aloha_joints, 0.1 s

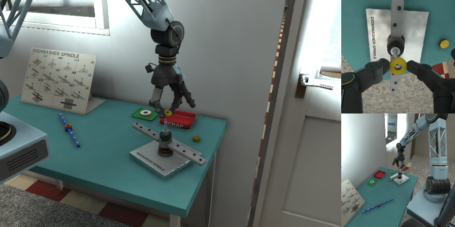R joints 49 26 30 117 -18 42 2, 574 -232 202, 0 0 -100, 99 -17 0, 27, tips 0 -26 176, 30 98 175, 0 24 178, -30 107 171. Torso joints 521. Camera -197 -793 669, 73 52 -45, 58 -81 1
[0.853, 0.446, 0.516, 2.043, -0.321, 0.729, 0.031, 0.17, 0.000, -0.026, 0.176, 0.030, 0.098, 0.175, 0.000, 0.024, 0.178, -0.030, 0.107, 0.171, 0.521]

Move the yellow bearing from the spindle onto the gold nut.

[0.826, 0.478, 0.510, 1.967, -0.322, 0.776, 0.036, 0.08, 0.000, -0.017, 0.173, 0.030, 0.095, 0.176, 0.000, 0.010, 0.173, -0.030, 0.108, 0.170, 0.521]
